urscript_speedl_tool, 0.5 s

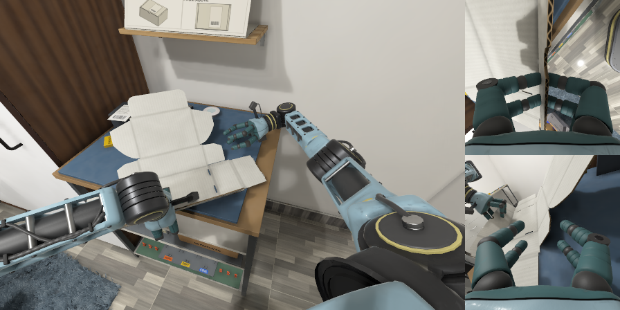R -6 427 531, -91 23 -35, -25 38 89, 52, tips 18 -34 131, 19 34 131, -19 33 131, -19 -34 131. L -177 472 270, -14 91 38, 32 41 -86, 0, tips 19 6 107, 19 -6 107, -19 -6 107, -19 6 107. Base. Head -33 43. Camera 505, 0 69 73, 100 0 0

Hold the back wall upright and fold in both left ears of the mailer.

speedl(in_tool([-0.002, 0.016, 0.110, 0.01, 0.00, 0.00]), a=5) # right
rq_move(136) # right
set_thumb([0.000, 0.000, 0.000]) # right
set_index([0.000, 0.000, 0.000]) # right
set_middle([0.000, 0.000, 0.000]) # right
set_ring([0.000, 0.000, 0.000]) # right
speedl(in_tool([0.000, 0.000, 0.000, 0.00, 0.01, 0.01]), a=5) # left
rq_move(255) # left
set_thumb([0.000, 0.000, 0.000]) # left
set_index([0.000, 0.000, 0.000]) # left
set_middle([0.000, 0.000, 0.000]) # left
set_ring([0.000, 0.000, 0.000]) # left
set_base([0.000, 0.000, 0.000])
set_head([0.00, 0.00])
